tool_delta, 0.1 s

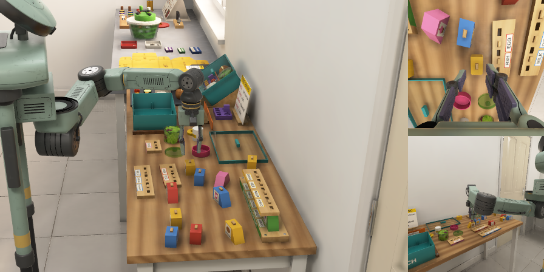R -24 832 1803, 1 100 0, -99 1 -11, 42. Base. Camera 926, 1 40 92, 100 -3 0

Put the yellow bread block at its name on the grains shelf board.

R498501509499500500500 B500500500
